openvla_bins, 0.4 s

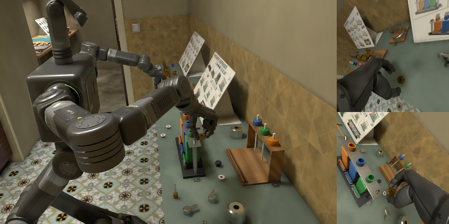R 113 77 900, 7 90 43, 85 -28 45, 20, tips 15 28 124, 24 63 125, 6 63 125, -10 42 56, -22 42 51. L -46 -142 1674, 7 90 43, -65 37 -66, 50, tips 15 -15 124, 23 -79 125, 6 -80 126, -10 -40 66, -21 -39 60. Base. Camera 1470, -7 -90 -43

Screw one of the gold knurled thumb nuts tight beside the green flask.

110 127 144 127 121 125 13 128 128 128 128 128 128 128 128 128 128 128 128 128 128 128 128 128 128 128 128 128 133 128 128 128 128 128 128 128 128 128 128 128 128 128 128 128 128 128 128
